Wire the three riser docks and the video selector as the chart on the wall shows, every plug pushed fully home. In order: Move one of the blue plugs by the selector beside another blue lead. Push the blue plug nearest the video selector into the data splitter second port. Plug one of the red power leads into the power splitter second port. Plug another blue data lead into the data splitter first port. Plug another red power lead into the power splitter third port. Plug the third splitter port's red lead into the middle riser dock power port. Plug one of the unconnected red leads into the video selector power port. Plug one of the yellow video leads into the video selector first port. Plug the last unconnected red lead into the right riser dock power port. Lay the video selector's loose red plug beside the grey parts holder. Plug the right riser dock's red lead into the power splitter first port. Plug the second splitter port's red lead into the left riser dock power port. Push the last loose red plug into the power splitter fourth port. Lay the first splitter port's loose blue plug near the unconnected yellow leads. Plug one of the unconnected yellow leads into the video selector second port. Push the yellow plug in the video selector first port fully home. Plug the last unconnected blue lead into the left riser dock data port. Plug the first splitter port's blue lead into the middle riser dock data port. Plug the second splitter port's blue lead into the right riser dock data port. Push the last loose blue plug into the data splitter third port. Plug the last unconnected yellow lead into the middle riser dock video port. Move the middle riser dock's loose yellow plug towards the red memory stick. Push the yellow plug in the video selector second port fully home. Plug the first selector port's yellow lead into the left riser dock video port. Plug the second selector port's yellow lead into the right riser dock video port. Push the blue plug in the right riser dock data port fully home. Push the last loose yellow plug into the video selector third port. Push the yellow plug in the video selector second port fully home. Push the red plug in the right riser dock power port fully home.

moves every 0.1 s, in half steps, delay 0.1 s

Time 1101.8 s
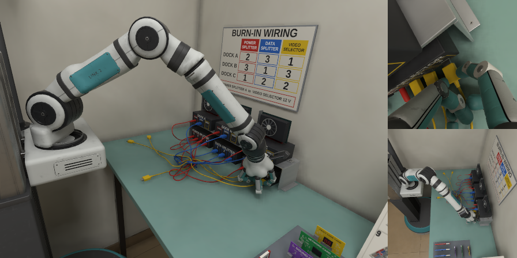C522 R572621430537587534428550451039t500528599i517500645m516522608r484522608l486501644e471501410

R498498498
R494498496
R494498496
R496498498
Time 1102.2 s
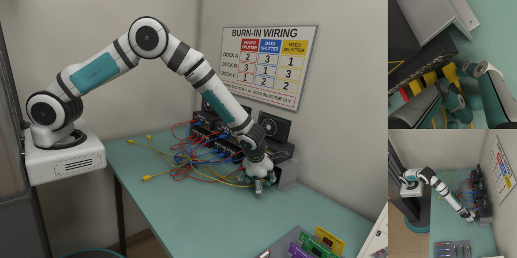C522 R571621429537586534428550451039t500528600i517498645m516522608r484522608l486499645e471500410

hold
hold
hold
hold
R500498500
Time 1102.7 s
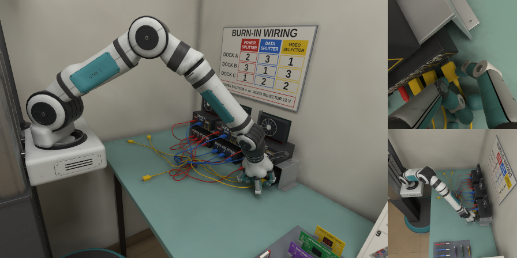C522 R571621429537586534429550451039t500528599i517497645m516522608r484522608l486498645e471500410

hold
R500500500
hold
hold
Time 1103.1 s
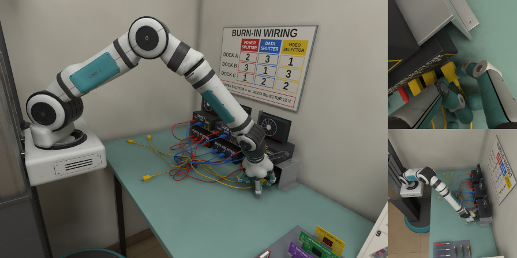C522 R571621429537586534429550451039t500528600i517497645m516522608r484522608l485499645e471500410

hold
R500496500
hold
R498496500
hold
